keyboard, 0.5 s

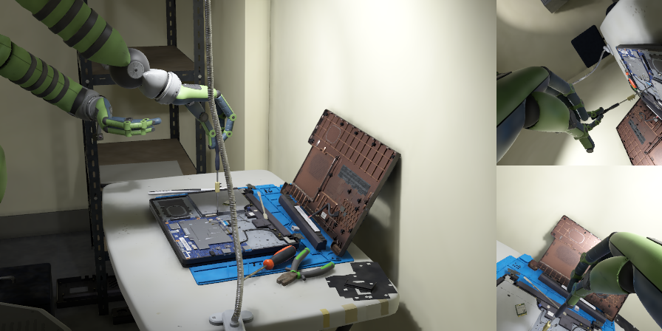R -70 398 1376, 32 93 17, 85 -36 38, 1, tips 17 33 146, 24 49 142, 6 50 141. L -223 396 1513, 98 0 -18, 18 -1 98, 26, tips 15 -20 147, 23 -62 144, 7 -62 144. Camera 597, 0 31 95, 100 0 0

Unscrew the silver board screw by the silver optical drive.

R> d1 r1 w1 e14 x1
